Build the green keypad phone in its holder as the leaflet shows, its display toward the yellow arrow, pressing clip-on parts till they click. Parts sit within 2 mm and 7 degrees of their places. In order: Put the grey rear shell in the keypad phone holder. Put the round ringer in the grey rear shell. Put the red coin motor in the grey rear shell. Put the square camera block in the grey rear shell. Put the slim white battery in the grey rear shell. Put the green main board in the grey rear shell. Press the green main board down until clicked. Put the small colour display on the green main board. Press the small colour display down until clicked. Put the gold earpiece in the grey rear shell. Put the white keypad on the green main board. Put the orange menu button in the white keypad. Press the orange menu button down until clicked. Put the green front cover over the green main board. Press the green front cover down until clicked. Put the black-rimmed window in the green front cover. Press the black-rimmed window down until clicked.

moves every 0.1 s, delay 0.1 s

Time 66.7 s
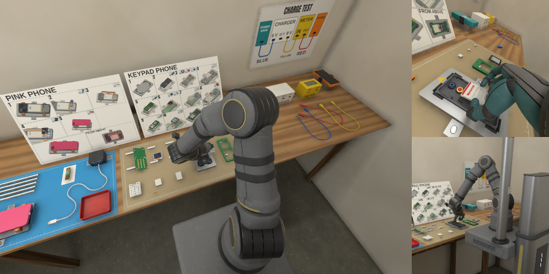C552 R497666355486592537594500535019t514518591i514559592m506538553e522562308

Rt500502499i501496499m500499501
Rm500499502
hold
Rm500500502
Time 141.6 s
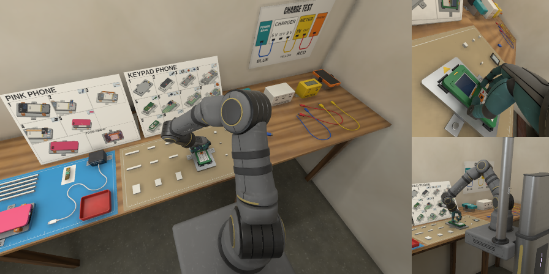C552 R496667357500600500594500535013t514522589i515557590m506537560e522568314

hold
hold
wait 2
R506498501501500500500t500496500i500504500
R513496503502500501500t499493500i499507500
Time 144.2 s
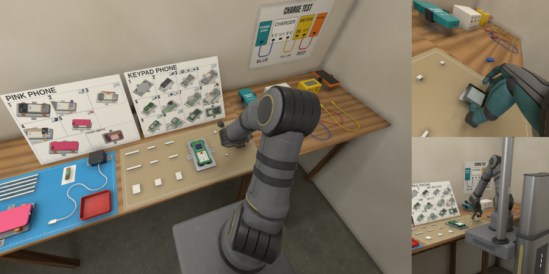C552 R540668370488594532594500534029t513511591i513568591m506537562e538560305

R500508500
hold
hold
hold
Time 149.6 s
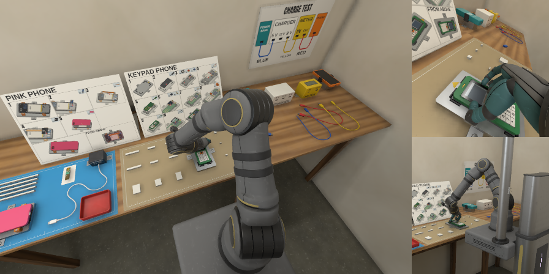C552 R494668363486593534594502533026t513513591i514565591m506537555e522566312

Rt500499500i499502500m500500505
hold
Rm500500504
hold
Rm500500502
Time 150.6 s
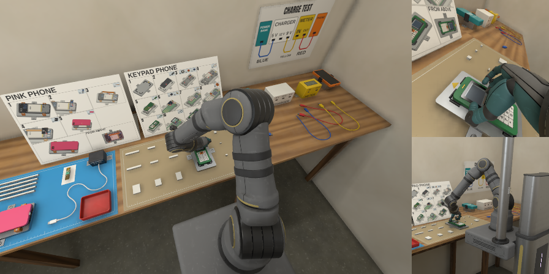C552 R494667363488595529594502533028t513512591i513567591m506537562e522566312

R499495503478500492500
R499497502486500495500
hold
hold
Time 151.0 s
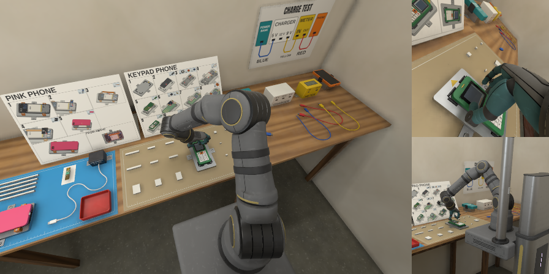C552 R494665363498600505594500533028t513512591i513567591m506537562e522570316

R501499500
hold
Rt500503500i500497500
R500501500498500499500t501506500i501492500
R500502500497500499500
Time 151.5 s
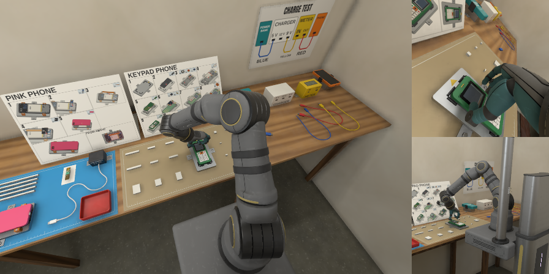C552 R494665363499600503594500533026t513513591i513566591m506537562e522570316

R501503500497500499500
R501503500498500499500i500496500
R501504499i500497500
R500504499t500501500
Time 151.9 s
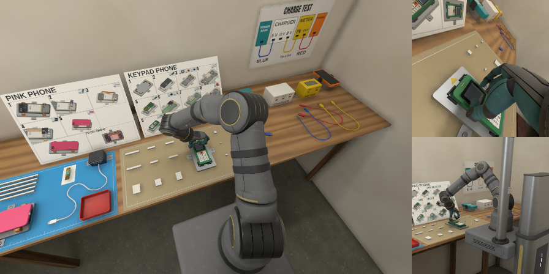C552 R494666363500600500594500533018t514518591i514558591m506537562e522571317

R501504499t500504500i500499500
R501505500t500501500i500499500
R501506500t500503499i501496499m500500498
R500506500t500500499i500499500m500500501
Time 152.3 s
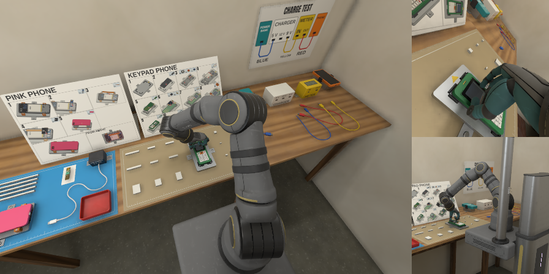C552 R494668362500600500594500533015t514520591i514557591m506537562e522572318

R500506500t500503499i500498499m499500500
R500507500i499503501m499500501
hold
Rm500500501
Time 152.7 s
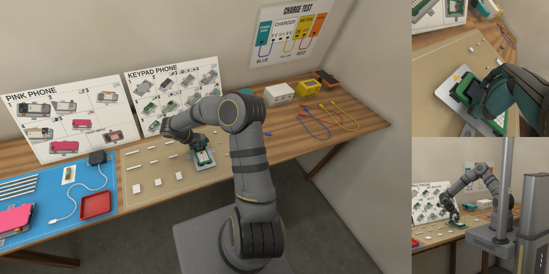C551 R498665376500600501594500534012t514522589i515556590m505537562e525569332

R501502500t500500501i499502502
R501498501i499502503
R501492501t501499502
R501487500i499503503
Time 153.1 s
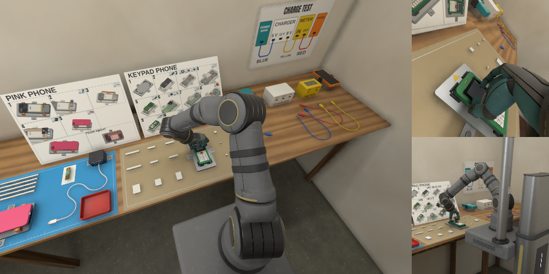C552 R494669362500600500594500533011t514523590i514556591m505537563e521573318

R501487500
Ri500499499
Rt500500499
hold
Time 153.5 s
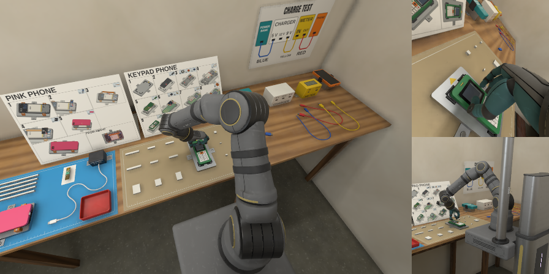C552 R494665362500600500594500533013t515522591i514558593m505537563e522571317

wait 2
R500494500t499494500i500505499
R501486500t498488501i499511499
R507475498i499511500
R515466495t498492501i499508500
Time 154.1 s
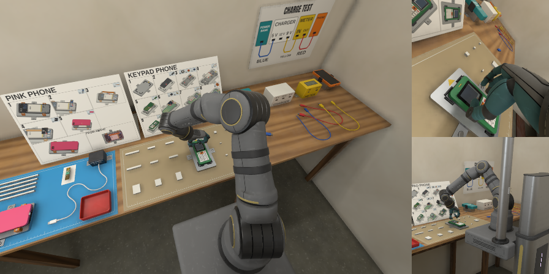C552 R494662362500600500594500533024t514515591i514564591m505537563e522570316

R526460490t499496500
R534459487
R537462486
R535466487
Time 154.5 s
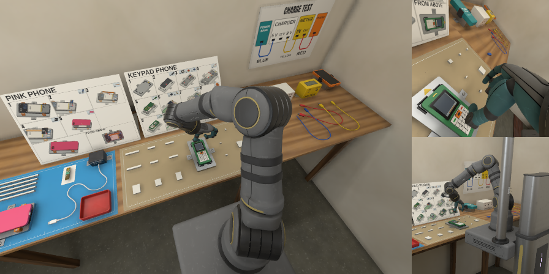C552 R503649359500600501594500533032t512509591i513570591m505537563e527560306

R528474490
R519482493
R511491497
R505496499
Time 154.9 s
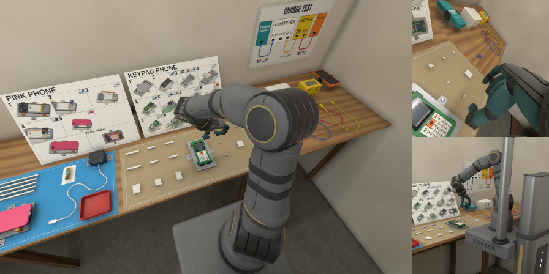C551 R515637369500600500594500534032t512509591i513570591m505537563e534549307

hold
hold
hold
hold
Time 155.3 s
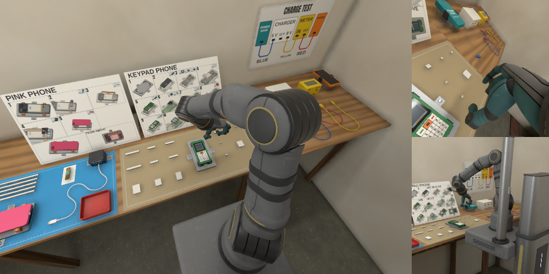C552 R512640355500600500594500533032t512509591i513570591m505537563e530552292

hold
hold
hold
hold
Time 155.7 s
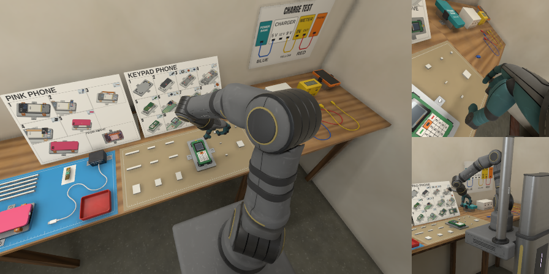C552 R512640355500600500594500533032t512509591i513570591m505537563e530552292

done
